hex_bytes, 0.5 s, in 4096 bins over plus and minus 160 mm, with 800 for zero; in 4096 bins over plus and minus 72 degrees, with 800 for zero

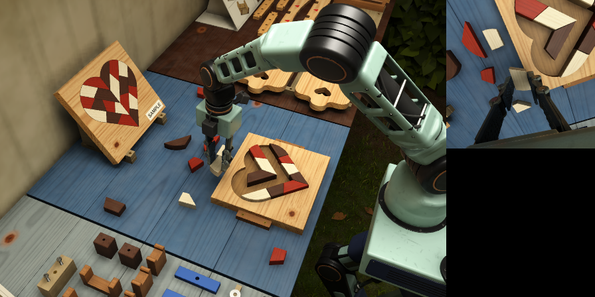R -6 848 793, -1 100 0, 85 1 -53, 31. Base. Camera 1735, 1 71 70, 100 -1 0

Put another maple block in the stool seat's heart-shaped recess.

888AB084A7FB807BA5D1E800800800
